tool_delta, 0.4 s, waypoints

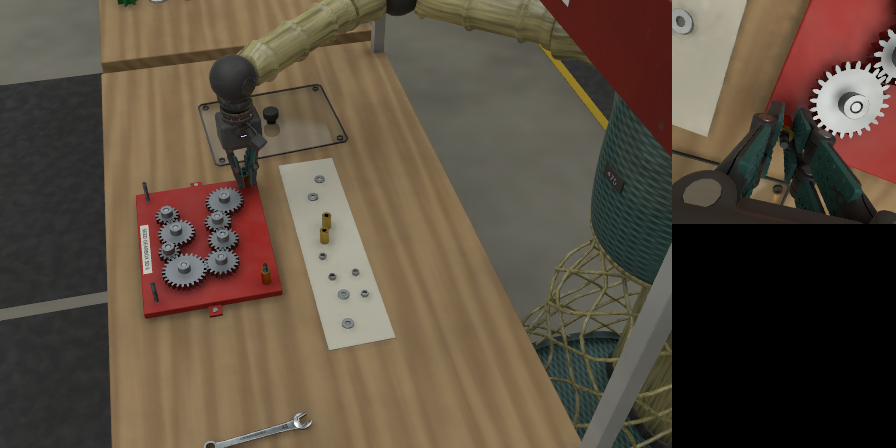R -185 1039 1186, 1 100 -1, -94 1 -34, 12. Base. Camera 1090, 0 71 71, 100 0 0

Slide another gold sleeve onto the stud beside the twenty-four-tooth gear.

R500501503500500500497 B500500500
